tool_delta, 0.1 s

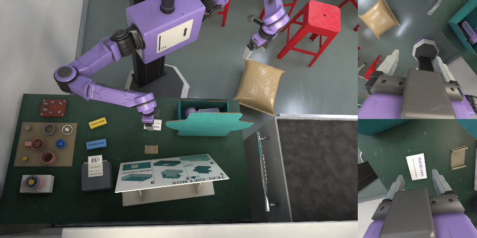R -10 1147 412, 12 99 0, -7 0 -100, 76. L 443 933 683, 0 100 0, -84 0 -54, 94. Base. Camera 1214, 10 93 34, 99 -11 0

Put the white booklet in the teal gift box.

R494501545499500500500 L500500500 B500500500
